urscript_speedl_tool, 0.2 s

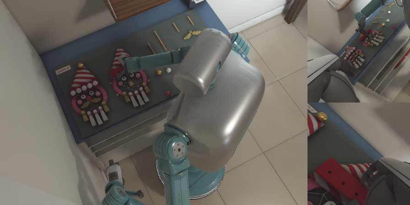R -195 1517 850, -4 100 -1, -44 -1 90, 24, tips 16 20 107, 17 74 108, 6 44 65. L -168 1272 214, 0 100 0, 29 0 -96, 96, tips 15 12 123, 21 -106 124, 4 -106 125. Base. Camera 1553, -2 92 39, 100 2 0

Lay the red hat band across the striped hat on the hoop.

speedl(in_tool([-0.003, -0.003, 0.035, 0.00, 0.05, 0.00]), a=5) # right
rq_move(230) # right
set_thumb([0.000, 0.000, 0.000]) # right
set_index([0.000, 0.000, 0.000]) # right
set_middle([0.000, 0.000, 0.000]) # right
speedl(in_tool([0.000, 0.000, 0.000, 0.00, 0.00, 0.00]), a=5) # left
rq_move(0) # left
set_thumb([0.000, 0.000, 0.000]) # left
set_index([0.000, 0.000, 0.000]) # left
set_middle([0.000, 0.000, 0.000]) # left
set_base([0.000, 0.000, 0.00])
